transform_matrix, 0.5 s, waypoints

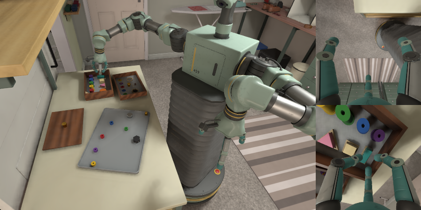R 296 -700 64, 12 -9 -99, -47 -88 3, 33, tips 0 -25 147, 21 12 147, -21 12 147. L 364 268 240, 0 0 -100, 0 -100 0, 142, tips 0 82 147, 71 -41 147, -71 -41 147. Base. Camera 802 389 764, -53 -53 -66, -72 69 3
right matrix: 0.877 -0.466 0.118 0.296 -0.457 -0.885 -0.091 -0.700 0.147 0.026 -0.989 0.064; gripper: 0.033; thumb: 0.000 -0.025 0.147; index: 0.021 0.012 0.147; middle: -0.021 0.012 0.147
left matrix: 1.000 0.000 -0.002 0.364 0.000 -1.000 0.000 0.268 -0.002 0.000 -1.000 0.240; gripper: 0.142; thumb: 0.000 0.082 0.147; index: 0.071 -0.041 0.147; middle: -0.071 -0.041 0.147
base: 0.000 0.000 0.000

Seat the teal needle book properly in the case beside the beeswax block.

right matrix: 0.877 -0.466 0.118 0.295 -0.458 -0.884 -0.093 -0.699 0.148 0.027 -0.989 0.057; gripper: 0.035; thumb: 0.000 -0.026 0.147; index: 0.021 0.013 0.147; middle: -0.021 0.013 0.147
left matrix: 1.000 0.000 -0.001 0.363 0.000 -1.000 -0.001 0.269 -0.001 0.001 -1.000 0.240
base: 0.000 0.000 0.001
